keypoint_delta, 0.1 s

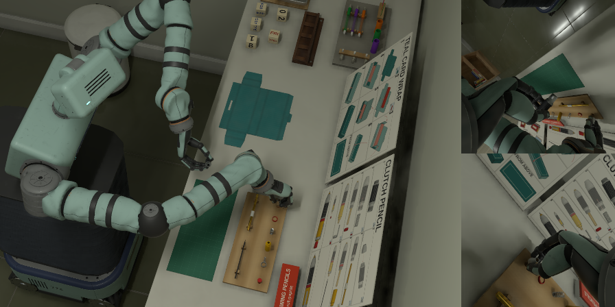R 178 1740 943, 0 100 -1, 99 0 -16, 10, tips 13 27 104, 18 50 105, 3 48 105. L -30 1626 1001, 83 42 -37, 56 -64 53, 10, tips 12 -26 105, 17 -49 105, 3 -48 105. Base. Camera 1777, 2 84 54, 100 -2 0

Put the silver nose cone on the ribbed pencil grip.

R490473494508500511489500514t500504499i500497499m500499500 L500500500495506495505494505t501478492i499513495m501509496 B500500500
